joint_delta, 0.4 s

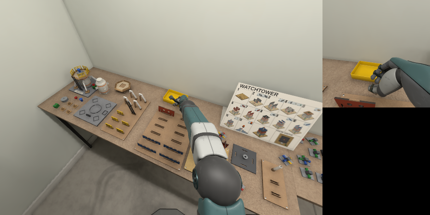R joints -90 59 61 11 50, 28 808 109, -46 36 -81, 62 79 0, 13, tips 15 33 125, 24 61 125, 6 61 125. Torso joints 643. Base. Head 91 50. Camera -61 250 732, -1 64 -77, 100 1 0

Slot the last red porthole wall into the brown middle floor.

R499500500500500501i500500500m500500500 B583507595 E499500
